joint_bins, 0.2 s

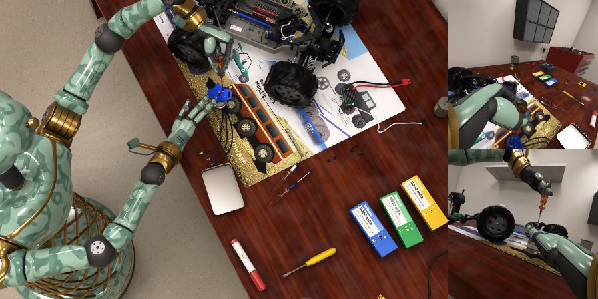R joints 88 -22 89 60 74 14 -130, 333 321 775, -21 69 -69, 58 65 48, 25, tips 46 87 63, 22 120 81, 4 129 85. L joints 148 71 73 56 -64 -86 40, 409 384 959, 28 -74 -61, -88 -45 14, 0, tips 13 -35 103, 14 -42 104, 6 -38 51. Torso joints 420. Camera 682 -334 2443, -13 34 -93, 95 31 -2

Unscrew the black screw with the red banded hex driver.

128 128 128 127 129 128 127 76 128 128 128 128 128 128 128 128 128 142 140 122 166 99 139 174 0 129 124 124 129 132 124 128 128 128 128
